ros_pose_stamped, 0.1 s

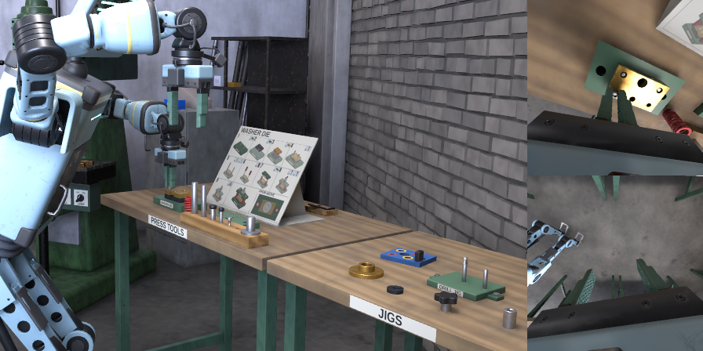R 429 -455 369, 0 -1 -100, 73 -68 1, 74. L 346 384 73, 0 0 -100, 69 -73 0, 10. Base. Camera 477 -2015 514, 8 98 -17, 100 -7 2
right_pose: {position: {x: 0.4288, y: -0.4546, z: 0.3689}, orientation: {x: 0.917, y: 0.398, z: -0.001, w: 0.004}}
right_gripper: {position: 0.0739}
left_pose: {position: {x: 0.3464, y: 0.3840, z: 0.0731}, orientation: {x: -0.930, y: -0.369, z: 0.002, w: 0.002}}
left_gripper: {position: 0.0105}
base: {forward: 0.0000, left: 0.0000, turn_left: 0.000}

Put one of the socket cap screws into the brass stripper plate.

right_pose: {position: {x: 0.4289, y: -0.4547, z: 0.3685}, orientation: {x: 0.917, y: 0.398, z: -0.001, w: 0.004}}
left_pose: {position: {x: 0.3471, y: 0.3831, z: 0.0722}, orientation: {x: -0.993, y: -0.117, z: 0.001, w: 0.000}}
left_gripper: {position: 0.0001}
base: {forward: -0.0001, left: 0.0000, turn_left: 0.000}
